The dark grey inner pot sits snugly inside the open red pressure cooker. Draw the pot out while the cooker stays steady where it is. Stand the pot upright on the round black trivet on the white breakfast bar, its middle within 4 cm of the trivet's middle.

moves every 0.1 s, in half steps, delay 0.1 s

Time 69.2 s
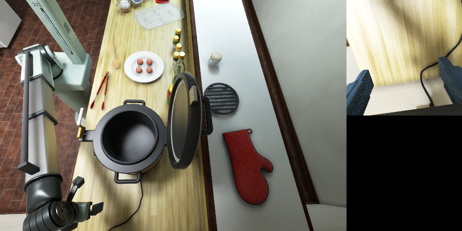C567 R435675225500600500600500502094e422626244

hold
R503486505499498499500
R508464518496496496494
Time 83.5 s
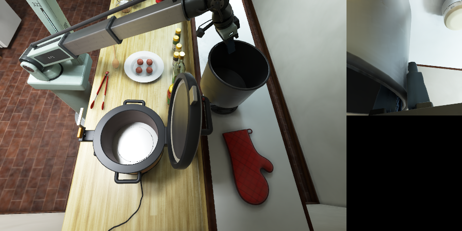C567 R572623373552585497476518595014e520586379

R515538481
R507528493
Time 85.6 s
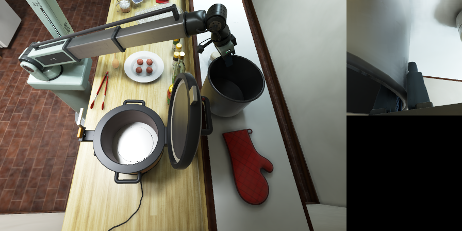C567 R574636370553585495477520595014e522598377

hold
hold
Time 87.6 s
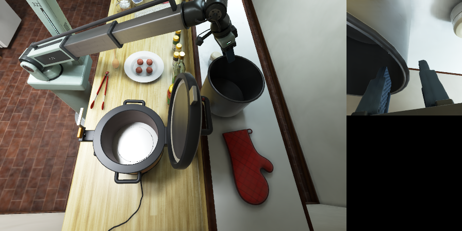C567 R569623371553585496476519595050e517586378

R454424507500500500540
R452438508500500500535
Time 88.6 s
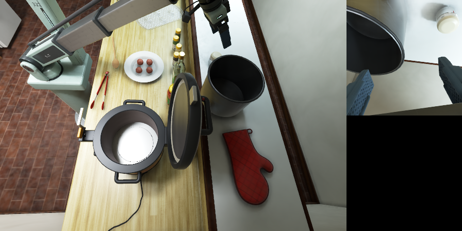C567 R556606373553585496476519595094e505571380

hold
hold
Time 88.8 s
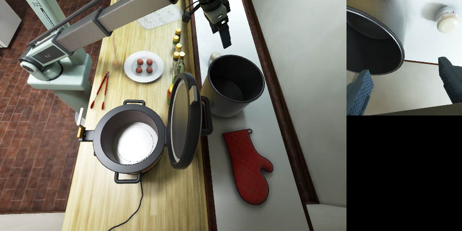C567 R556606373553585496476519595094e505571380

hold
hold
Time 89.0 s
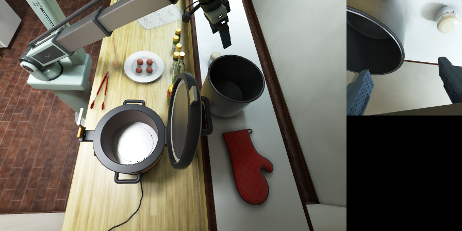C567 R556606373553585496476519595094e505571380

done
